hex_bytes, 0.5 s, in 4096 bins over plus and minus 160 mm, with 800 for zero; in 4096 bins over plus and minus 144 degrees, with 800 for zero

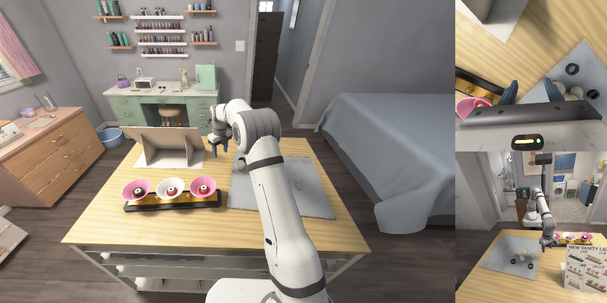R -37 554 676, 0 100 -1, 77 0 63, 56. Base. Camera 1514, 0 63 78, 100 0 0

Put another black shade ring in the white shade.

6FBD299D68018025E37DE800800800
